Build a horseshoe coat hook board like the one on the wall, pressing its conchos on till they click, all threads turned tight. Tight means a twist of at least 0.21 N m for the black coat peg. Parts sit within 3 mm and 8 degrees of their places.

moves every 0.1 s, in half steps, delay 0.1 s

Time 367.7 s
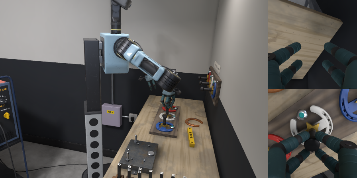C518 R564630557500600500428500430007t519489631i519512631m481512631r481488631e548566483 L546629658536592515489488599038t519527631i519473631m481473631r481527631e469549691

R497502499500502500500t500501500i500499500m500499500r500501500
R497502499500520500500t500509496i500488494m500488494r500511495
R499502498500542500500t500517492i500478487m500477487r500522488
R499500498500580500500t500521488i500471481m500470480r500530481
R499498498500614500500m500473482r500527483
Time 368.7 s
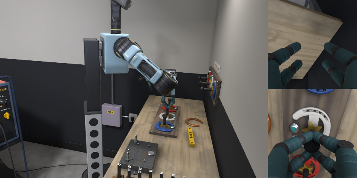C518 R564631557500600500402500521000t520495629i519506629m481505629r481494629e544572483 L546629658537592515489488599038t519527631i519473631m481473631r481527631e469549691

R498498496500662500500
R498498496502660499500r500525484
R498498496500660500500
R498498496500660500500e476532510
R498498496500660500500i500473483
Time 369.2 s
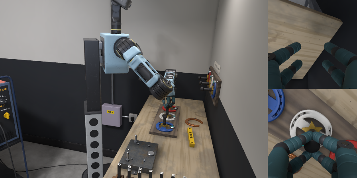C518 R564631558500600500474500596000t520496629i519506629m481505629r481494629e539579485 L546629658536592515489488599038t519527631i519473631m481473631r481527631e469549691

R498498496500660500500
R496498497500662500500
R496498497502662499500
R496498497500662500500
R496498497500660500500
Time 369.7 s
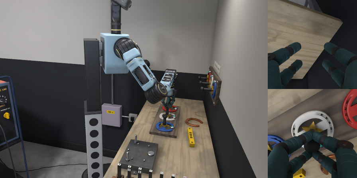C518 R564631557500600500574500567000t520496629i519506630m481505629r481494629e533586488 L546629658536592515489488599038t519527631i519473631m481473631r481527631e469549691

R497498499500660500500
R497498499500660500500
R497498499500660500500
R497498499499660498500
R497498499499660498500
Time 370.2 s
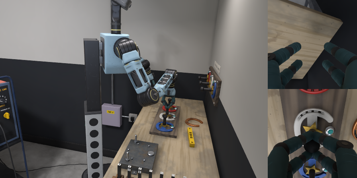C518 R564631557499600500594501465000t520496629i519506630m481505629r481494629e524594495 L546629658536592515489488599038t519527631i519473631m481473631r481527631e469549691

R497498499499660498500e443528556
R497498499502654499500i500474483
R498498501502630499500t499510494i500481489m500482489r500518490
R498498501500598500500t499498499i500497497m500498498r500502498
R498498501499560498500t499489501i500509501m500510501r500491501
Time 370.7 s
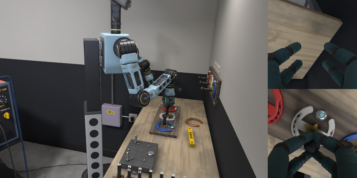C518 R564631557500600501516501401000t520495629i519506630m481505629r481494629e512599505 L546629658537592515489488599038t519527631i519473631m481473631r481527631e469549691

Rt499489502i500512502m500512502r500489502
R500498500499512498500t499489502i500512502m500513502r500488502
R499498498500504500500t499495501i500509501m500510501
Rt500499500i500502500m500503500r500498500
Ri500499500m500499500r500501500
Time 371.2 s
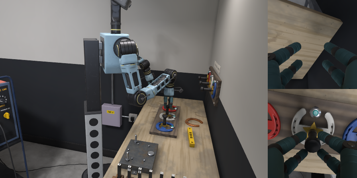C518 R564631557500600500490500401019t518482631i519518631m481518631r481482631e510600509 L546629658537592515489488599038t519527631i519473631m481473631r481527631e469549691

R499500498500496500500
R497500499500480500500
R499500498500458500500
R499498498500420500500e535490462
R499500498500386500500
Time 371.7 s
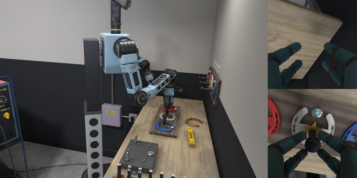C518 R564631557500600500503500400018t519483631i519517631m481517631r481483631e511600508 L546629658537592515489488599038t519527631i519473631m481473631r481527631e469549691

R498500496500360500500
R498500496500348500500
R498500496500342500500
R498500496500340500500
R498500496501340502500
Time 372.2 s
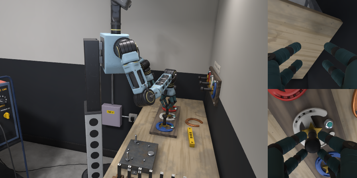C518 R564631558501600500584499445018t519483631i519517631m481517631r481483631e520596498 L546629658537592515489488599038t519527631i519473631m481473631r481527631e469549691

R498500496499340503500
R498498496499340503500
R498498496500340500500
R498498496500340500500
R498500496500340500500
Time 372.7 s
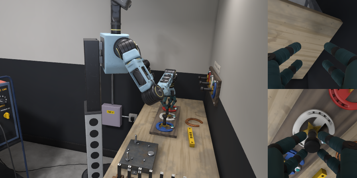C518 R564631557501600500587500550018t519483631i519517631m481517631r481483631e530588490 L546629658537592515489488599038t519527631i519473631m481473631r481527631e469549691

R498500496498340501500
R499500498498340501500
R499500498498340501500
R499498498499340503500
R496498497499340503500
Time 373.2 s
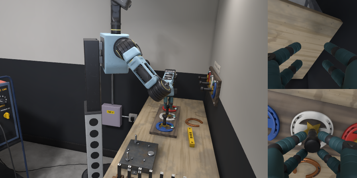C518 R564631557501600500495500600018t519483631i519517631m481517631r481483631e538580485 L546629658537592515489488599038t519527631i519473631m481473631r481527631e469549691

R498498496500340500500
R498500496500340500500
R499500498500340500500
R499500498500340500500
R499498498500340500500
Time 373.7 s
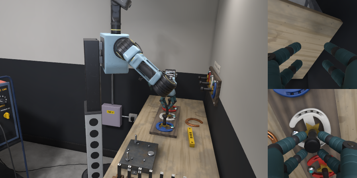C518 R564631557500600500409500542018t519483631i519517631m481517631r481483631e543573483 L546629658537592515489488599038t519527631i519473631m481473631r481527631e469549691

R499498498500342500500
R497498499500348500500t500504500i500495500m500495500r500504500
R497500499500372500500
R499500498500402500500t500504500i500495500m500495500r500504500
R499498498500440500500t500505500i500495500m500495500r500504500
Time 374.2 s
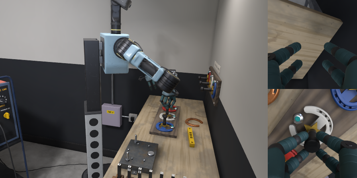C518 R564631557500600500416500446011t519486631i519513631m481513631r481486631e547568483 L546629658537592515489488599038t519527631i519473631m481473631r481527631e469549691

R498498496500468500500i500495500m500495500r500504500
Rt500505500i500495500m500495500r500504500
R499500498500498500500t500505500i500494500m500495500r500505500
R497500499500518500500t500505500m500494500r500505500
R497500499500544500500t500505499i500495499r500506499
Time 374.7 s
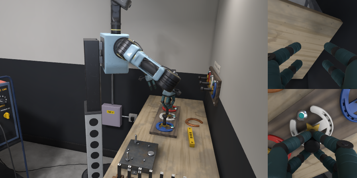C518 R564631557500600500428500431001t519491632i519509632m481509632r481489632e548566483 L546629658537592515489488599038t519527631i519473631m481473631r481527631e469549691

R497500499500582500500t500505498i500492497m500492497r500508497
R497500499500616500500t500514493i500480489m500480489r500520490
R497502499500640500500t499520489i500470481m500469481r500529482
R499500498500652500500t499521487i500468478m500468478r500531479
R499500498500658500500t499520488r500530480
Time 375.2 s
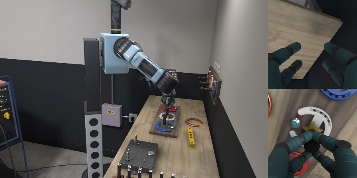C518 R564631557500600500401500489000t519495630i519506631m481505631r481493631e546569483 L546629658536592515489488599038t519527631i519473631m481473631r481527631e469549691

R499500498500660500500i500469479m500471480
R499500498500660500500
R498500496500660500500
R498500496500660500500
R498500496500660500500e477530507
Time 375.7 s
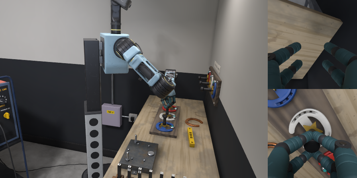C518 R564631558500600500444500583000t520495630i519506631m481505631r481494631e542576484 L546629658536592515489488599038t519527631i519473631m481473631r481527631e469549691

R498500496500662500500
R498500496500662500500t499519489
R498500496502662499500
R496500497500660500500
R496498497500660500500
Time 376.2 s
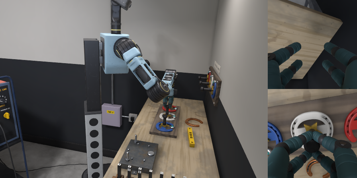C518 R564631557500600500548500588000t520495630i519506631m481505631r481494631e537582486 L546629658537592515489488599038t519527631i519473631m481473631r481527631e469549691

R496498497500660500500
R496500497500660500500
R496500497500660500500
R497498499502660499500
R497498499502662499500
